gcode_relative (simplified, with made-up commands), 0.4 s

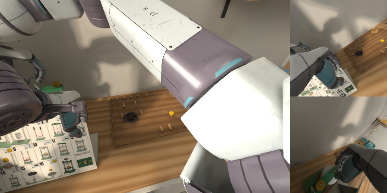R 844 -130 327, 1 4 -100, -15 -99 -4, 21, tips 20 38 153, 35 80 156, 8 79 154. L 500 -132 295, 0 0 -100, -76 65 0, 36, tips 22 -30 153, 33 -86 155, 9 -86 154. Base. Head -52 42. Camera 182 -65 638, 46 -59 -66, -79 -62 0

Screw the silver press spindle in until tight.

T1 G91 G1 X-1.5 Y-0.9 Z0.6 A-0.8 B-1.1 C46.4 S31.4
T1 M100 (thumb) 0.5 -7.3 0.2
T1 M100 (index) -0.6 7.9 -0.3
T1 M100 (middle) -0.2 7.1 0.6
T2 G91 G1 X0.0 Y0.0 Z0.0 A0.0 B0.0 C0.0 S35.5
